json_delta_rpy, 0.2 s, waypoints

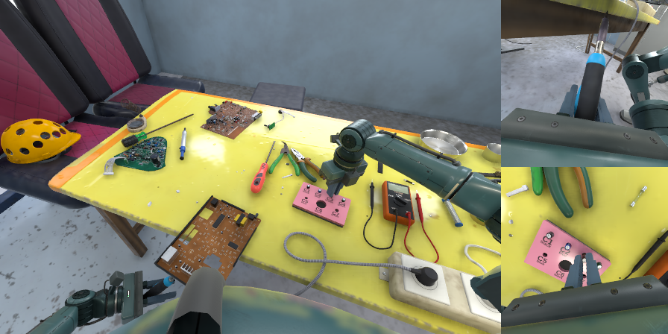R 484 -329 641, 2 0 -100, 16 -99 1, 8. L 356 173 466, 15 -93 -34, -99 -16 -1, 26. Base. Head -10 45. Camera 110 -14 1166, 70 -12 -71, -17 -99 0

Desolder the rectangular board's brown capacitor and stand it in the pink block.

{"right": {"position": {"x": -0.5, "y": 0.1, "z": -0.4}, "rotation": {"roll": -0.1, "pitch": 0.0, "yaw": -0.1}, "grip": 0.00}, "left": {"position": {"x": 0.2, "y": 0.1, "z": 0.3}, "grip": 0.00}, "base": {"forward": 0.1, "left": 0.0, "turn_left": 0.0}}
